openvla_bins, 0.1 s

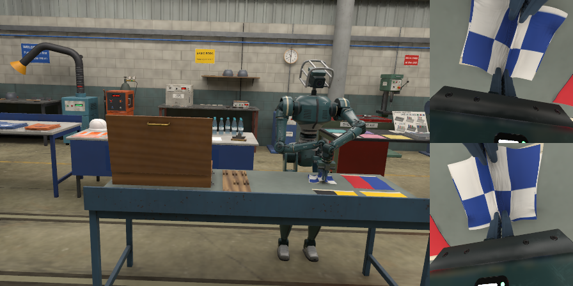R 738 214 2240, -4 100 7, -100 -4 6, 4. L 728 235 2137, -2 94 33, 100 4 -6, 4. Base. Camera 663, 3 -98 -20

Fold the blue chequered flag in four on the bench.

128 116 125 129 125 128 12 129 116 125 129 125 128 0 128 128 128
